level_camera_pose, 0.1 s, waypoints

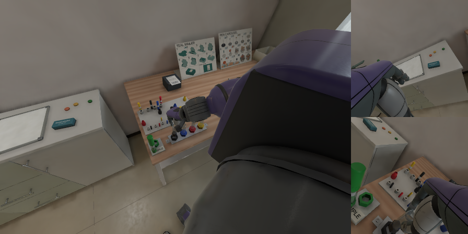R -7 466 332, 0 100 1, -64 -1 77, 8, tips 15 30 124, 15 61 125, 6 45 63, -10 43 55. L -468 132 17, 0 100 0, 71 0 -71, 96, tips 15 12 123, 21 -106 124, 4 -106 125, -13 -107 122. Base. Head -45 50. Camera 577, 0 77 64, 100 0 0
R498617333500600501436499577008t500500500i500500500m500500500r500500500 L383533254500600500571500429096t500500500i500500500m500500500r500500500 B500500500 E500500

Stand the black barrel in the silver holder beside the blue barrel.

R498618333500600501436500577000t501514496i502487496r500499501 E501500
